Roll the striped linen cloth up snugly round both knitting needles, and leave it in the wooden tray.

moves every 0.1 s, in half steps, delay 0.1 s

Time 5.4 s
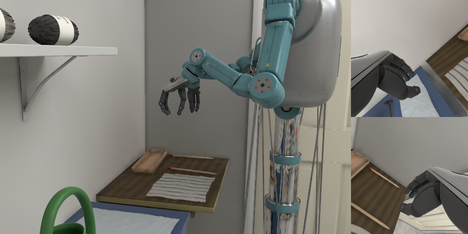C510 R522573692500600500533500594026t515526624i521567626m504567625e584521685 L499559589500600500597500477026t515474625i521433625m504433625e572533534

R500550500e501544496 L500550500e506544503
R500544500e501544496 L500546500e504544503
R500540500e500544498 L500542500e502542502
R500542500e501544496 L500542500e502542502
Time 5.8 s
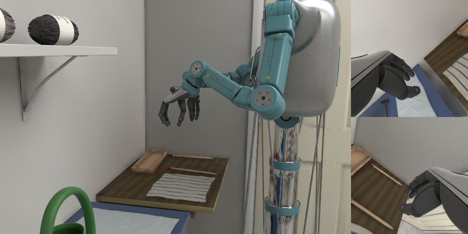C510 R522583692500600500533500594026t515526624i521567626m504567625e584531684 L499569589500600500597500477026t515474625i521433625m504433625e573542534

R500540500e501544496 L500538500e500542502
R500542500e501546494 L500540500e500542502
R500540500e501546494 L500540500e500544502
R500542500e501546494 L500544500e502544502
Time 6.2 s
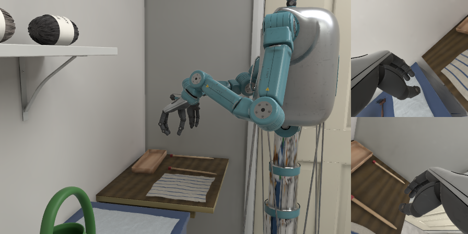C510 R522592692500600500533500594026t515526624i521567626m504567625e584540683 L499578589500600500597500477026t515474625i521433625m504433625e573551535

R500542498e501546494 L500542500e500544502
R500544500e501546494 L500542500e500544502
R500542500e501546494 L500540500e500544502
R500542500e501546494 L500544500e502544502
